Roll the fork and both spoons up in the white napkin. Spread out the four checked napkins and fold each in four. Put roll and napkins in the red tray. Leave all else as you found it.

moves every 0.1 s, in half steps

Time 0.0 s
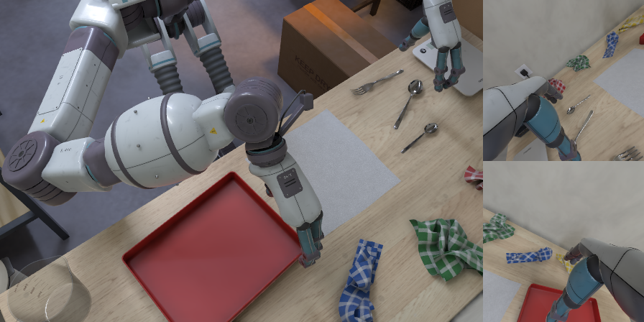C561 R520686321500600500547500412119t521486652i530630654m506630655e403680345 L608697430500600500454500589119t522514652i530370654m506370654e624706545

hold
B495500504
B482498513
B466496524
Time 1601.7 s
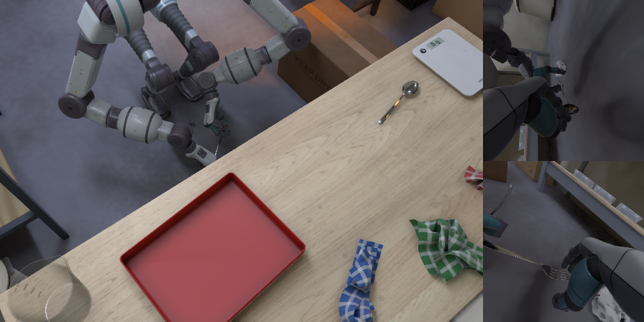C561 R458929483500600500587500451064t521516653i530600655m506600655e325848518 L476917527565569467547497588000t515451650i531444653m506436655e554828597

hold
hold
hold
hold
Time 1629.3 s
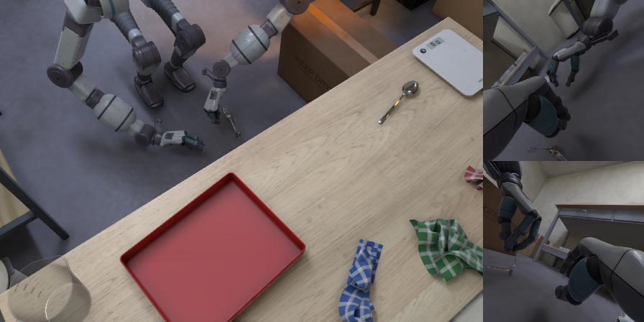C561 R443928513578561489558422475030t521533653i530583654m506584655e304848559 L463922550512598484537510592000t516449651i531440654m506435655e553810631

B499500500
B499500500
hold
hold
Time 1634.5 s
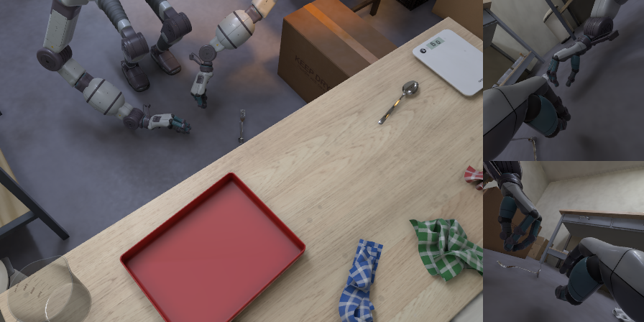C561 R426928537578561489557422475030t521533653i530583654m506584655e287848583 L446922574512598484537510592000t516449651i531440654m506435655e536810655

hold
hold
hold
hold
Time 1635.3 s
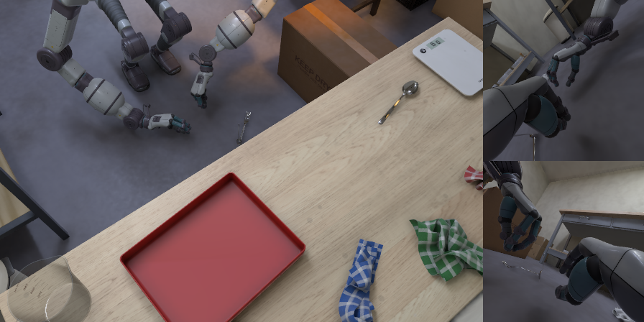C561 R426928537578561489557422475030t521533653i530583654m506584655e287848583 L446922574512598484537510592000t516449651i531440654m506435655e536810655

hold
hold
hold
hold
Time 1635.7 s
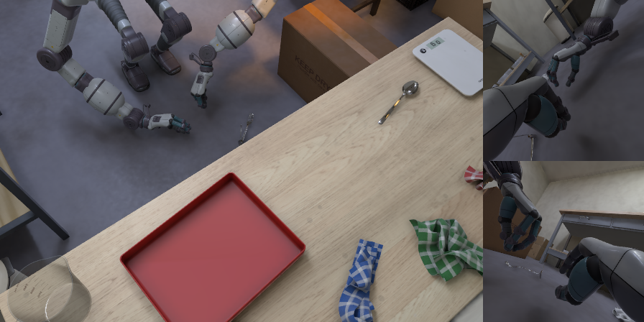C561 R426928537578561489557422475030t521533653i530583654m506584655e287848583 L446922574512598484537510592000t516449651i531440654m506435655e536810655

hold
hold
hold
hold
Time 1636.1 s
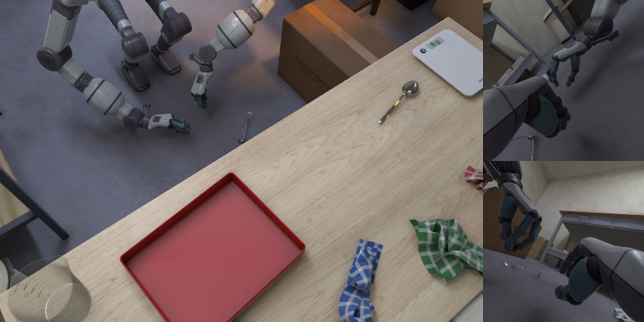C561 R426928537578561489557422475030t521533653i530583654m506584655e287848583 L446922574512598484537510592000t516449651i531440654m506435655e536810655

hold
hold
hold
hold
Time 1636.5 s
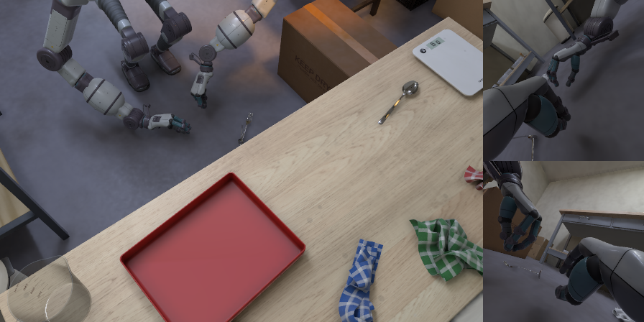C561 R426928537578561489557422475030t521533653i530583654m506584655e287848583 L446922574512598484537510592000t516449651i531440654m506435655e536810655

hold
hold
hold
hold
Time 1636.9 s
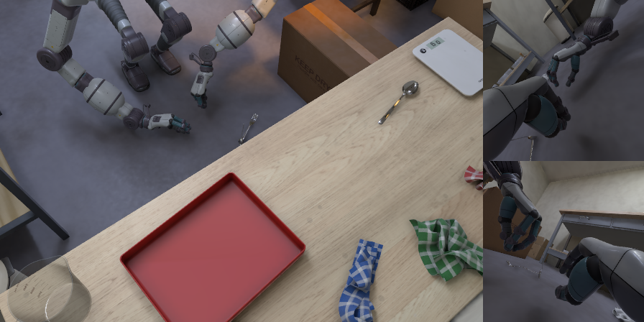C561 R426928537578561489557422475030t521533653i530583654m506584655e287848583 L446922574512598484537510592000t516449651i531440654m506435655e536810655

hold
hold
hold
hold
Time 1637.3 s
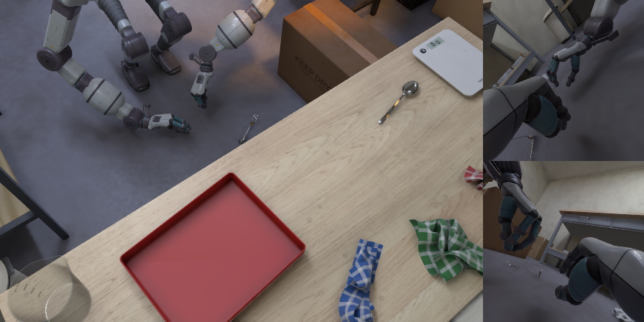C561 R426928537578561489557422475030t521533653i530583654m506584655e287848583 L446922574512598484537510592000t516449651i531440654m506435655e536810655

hold
hold
hold
hold
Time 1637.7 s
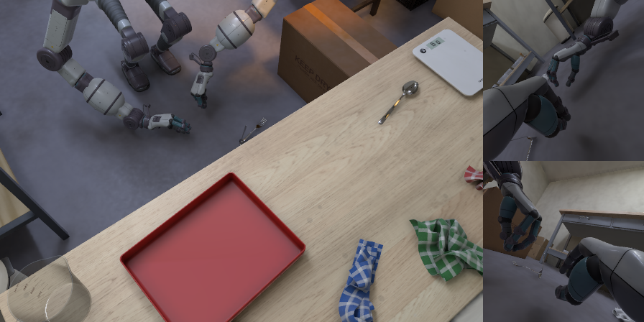C561 R426928537578561489557422475030t521533653i530583654m506584655e287848583 L446922574512598484537510592000t516449651i531440654m506435655e536810655

hold
hold
hold
hold
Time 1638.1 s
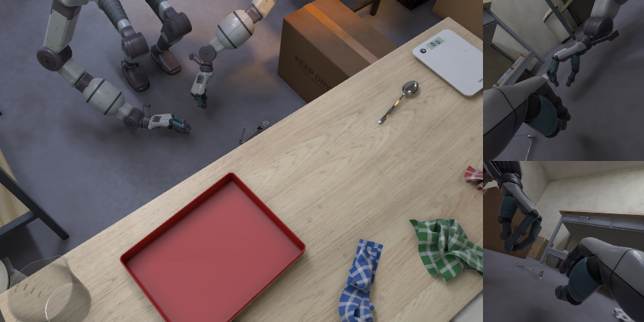C561 R426928537578561489557422475030t521533653i530583654m506584655e287848583 L446922574512598484537510592000t516449651i531440654m506435655e536810655

hold
hold
hold
hold
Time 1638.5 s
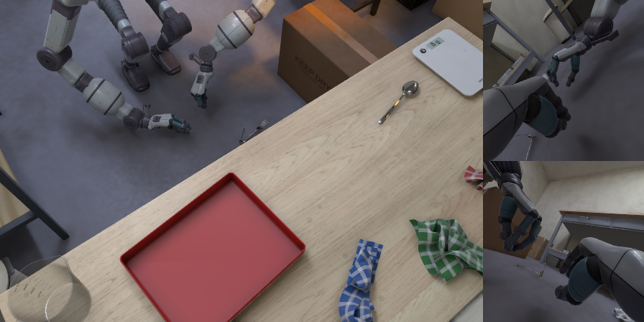C561 R426928537578561489557422475030t521533653i530583654m506584655e287848583 L446922574512598484537510592000t516449651i531440654m506435655e536810655

hold
hold
hold
hold
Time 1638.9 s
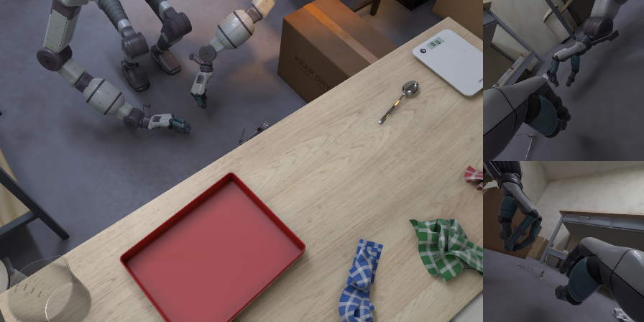C561 R426928537578561489557422475030t521533653i530583654m506584655e287848583 L446922574512598484537510592000t516449651i531440654m506435655e536810655

hold
hold
hold
hold
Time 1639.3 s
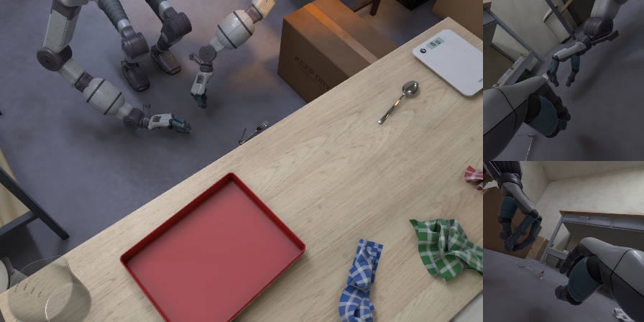C561 R426928537578561489557422475030t521533653i530583654m506584655e287848583 L446922574512598484537510592000t516449651i531440654m506435655e536810655

hold
hold
hold
hold
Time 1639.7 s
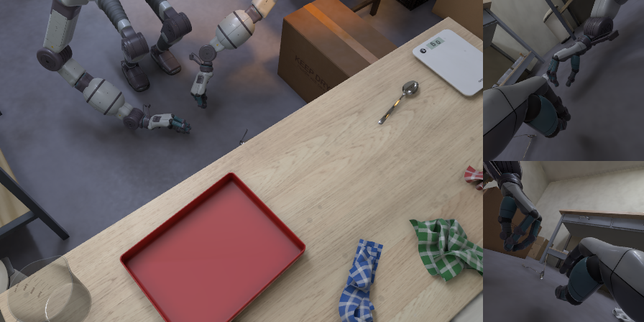C561 R426928537578561489557422475030t521533653i530583654m506584655e287848583 L446922574512598484537510592000t516449651i531440654m506435655e536810655

hold
hold
hold
hold
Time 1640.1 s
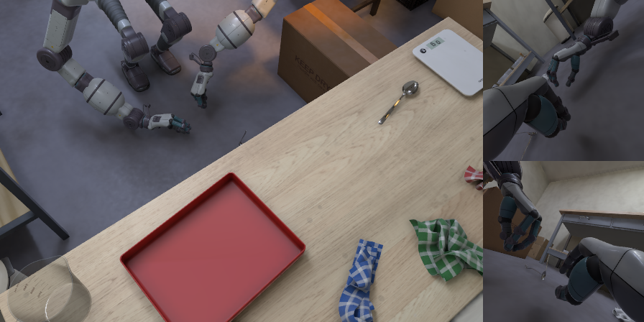C561 R426928537578561489557422475030t521533653i530583654m506584655e287848583 L446922574512598484537510592000t516449651i531440654m506435655e536810655

hold
hold
hold
hold
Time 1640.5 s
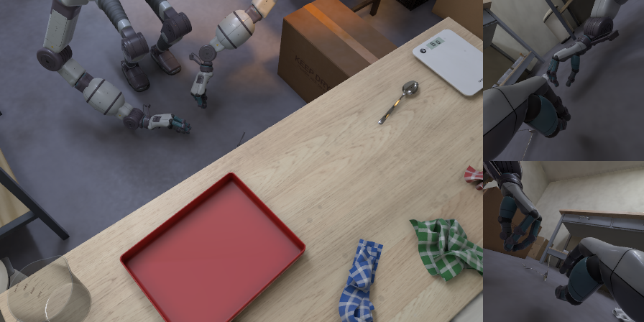C561 R426928537578561489557422475030t521533653i530583654m506584655e287848583 L446922574512598484537510592000t516449651i531440654m506435655e536810655

hold
hold
hold
hold
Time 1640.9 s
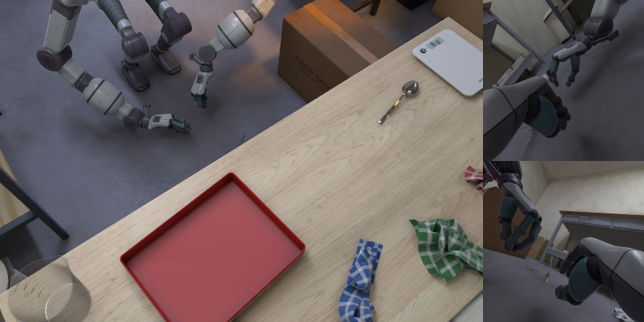C561 R426928537578561489557422475030t521533653i530583654m506584655e287848583 L446922574512598484537510592000t516449651i531440654m506435655e536810655

hold
hold
hold
hold
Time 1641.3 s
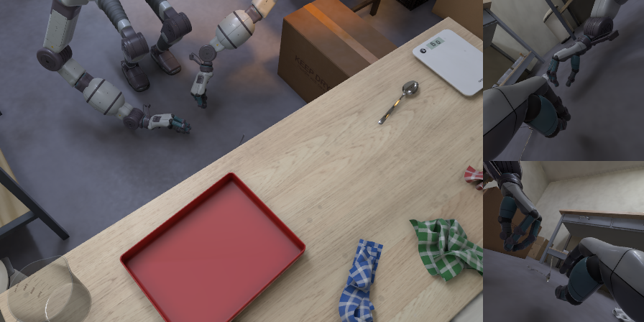C561 R426928537578561489557422475030t521533653i530583654m506584655e287848583 L446922574512598484537510592000t516449651i531440654m506435655e536810655

hold
hold
hold
hold
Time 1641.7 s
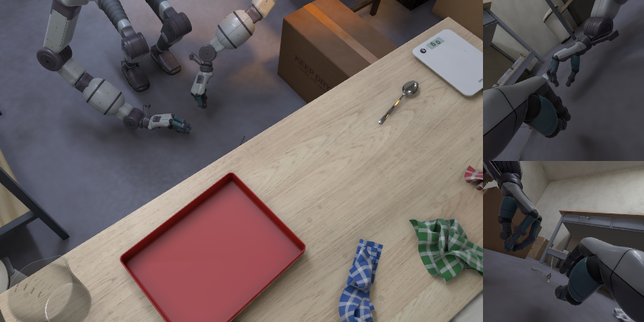C561 R426928537578561489557422475030t521533653i530583654m506584655e287848583 L446922574512598484537510592000t516449651i531440654m506435655e536810655

hold
hold
hold
hold
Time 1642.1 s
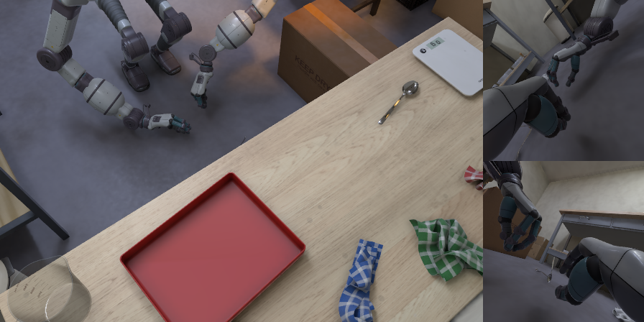C561 R426928537578561489557422475030t521533653i530583654m506584655e287848583 L446922574512598484537510592000t516449651i531440654m506435655e536810655

L513486485502504500500
L531470471504508502500
L548454454506512505500e537434467
L555450447506514505500e542420456
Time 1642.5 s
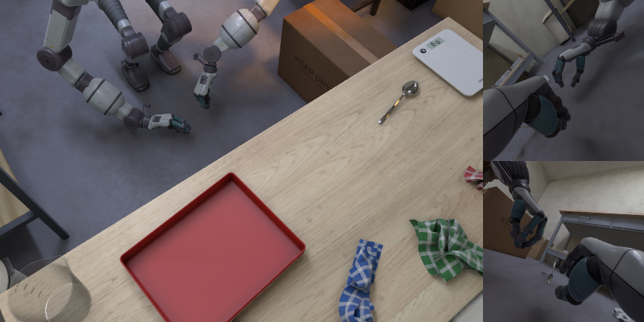C561 R426928537578561489557422475030t521533653i530583654m506584655e287848583 L452917568510599486541509591000t516449651i531440654m506435655e540803652

L564448440508516505500e543410448
L568452438508516505500e537408443
L570462438508514505500e530412439
L570476444508512505500e522420438
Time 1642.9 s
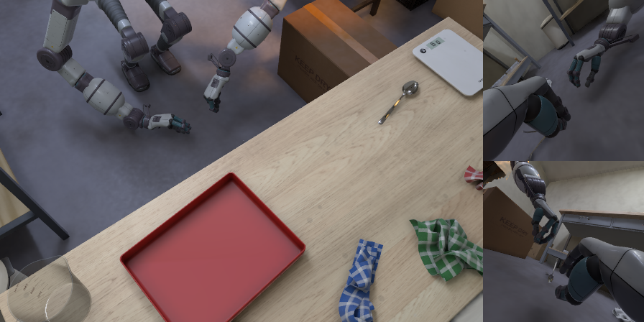C561 R426928537578561489557422475030t521533653i530583654m506584655e287848583 L465907556506599489551506586000t516449651i531440654m506435655e548785641

L571488448508512503500e516426435
L575494453506512503500e510430437
L581496455506512503500e506432438
L584496458508512503500
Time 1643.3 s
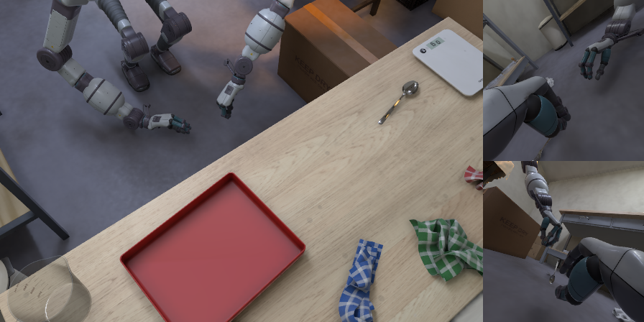C561 R426928537578561489557422475030t521533653i530583654m506584655e287848583 L480905546503600493558504581000t516449651i531440654m506435655e550771629

L588498460508510503500
L590498460506510501500
L588498462506510501500
L586498462506510501500
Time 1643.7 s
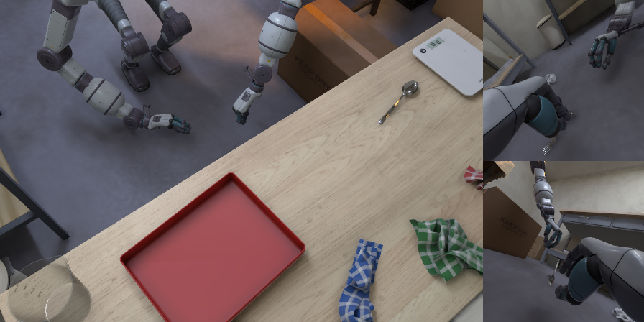C561 R426928537578561489557422475030t521533653i530583654m506584655e287848583 L499905538501600496564502577000t516449651i531440654m506435655e549760617

L584498462504508500500
L580500461504508500500
L572500459504506500500
L564502456504504500500e485506464
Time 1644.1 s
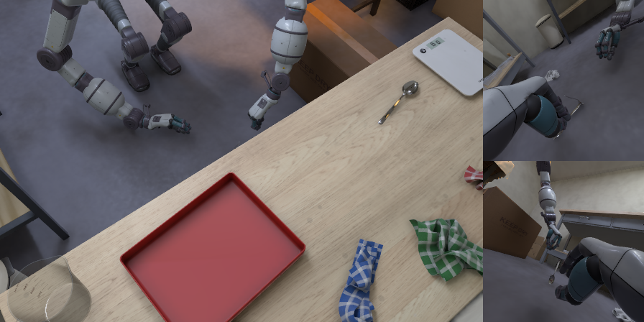C561 R426928537578561489558422475030t521533653i530583654m506584655e287848583 L516904530500600499569501573000t516449651i531440654m506435655e546756607

L557504451e488522477
L549512448e488538481
L543536450500500498500e484566482
L534564455e477594488
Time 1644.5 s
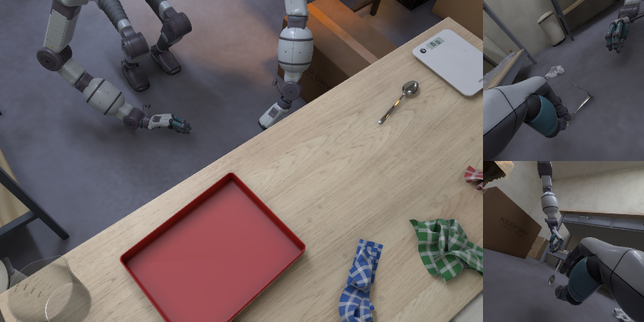C561 R426928537578561489558422475030t521533653i530583654m506584655e287848583 L525906520499600500569500572000t516449651i531440654m506435655e543764603

L521588474e474614502
L509596491e471612509
L502588502
L495568506
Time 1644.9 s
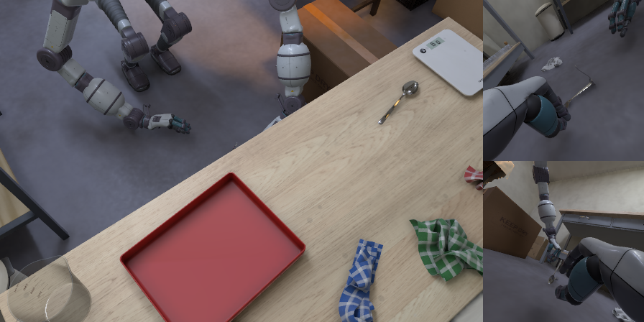C561 R426928537578561489558422475030t521533653i530583654m506584655e287848583 L529926515499600501570500572000t516449651i531440654m506435655e536786602

L484538523
L465514547
L449498570
L440494583
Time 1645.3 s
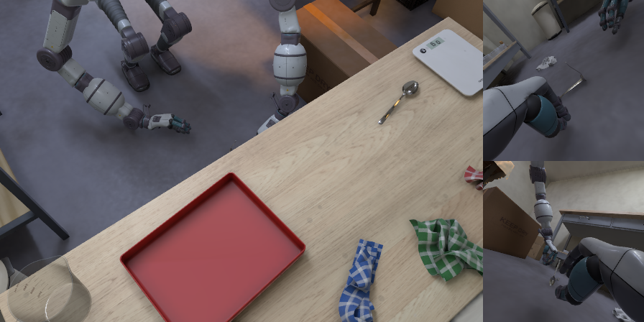C561 R426928537578561489557422475030t521533653i530583654m506584655e287848583 L523931524500600500569500572000t516449651i531440654m506435655e539787609

L447490577
L462478565
L485454553
L504438547
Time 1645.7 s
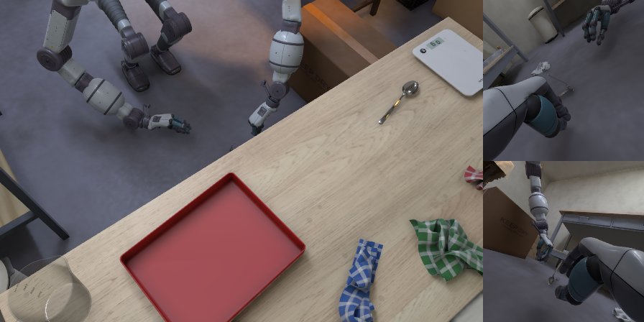C561 R426928537578561489557422475030t521533653i530583654m506584655e287848583 L515927537501600500569500572000t516449651i531440654m506435655e545779619

L508452527
hold
L500500500
hold
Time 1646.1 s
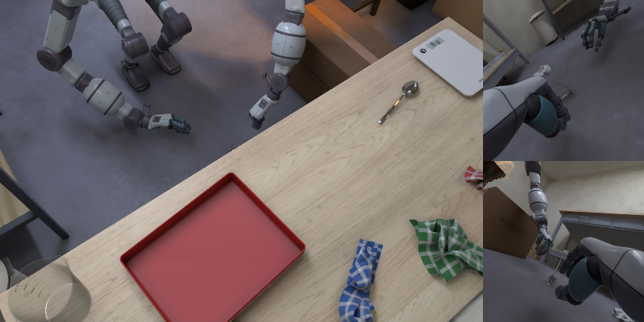C561 R426928537578561489557422475030t521533653i530583654m506584655e287848583 L516920542500600500569500572000t516449651i531440654m506435655e548774623

hold
hold
hold
L502500498
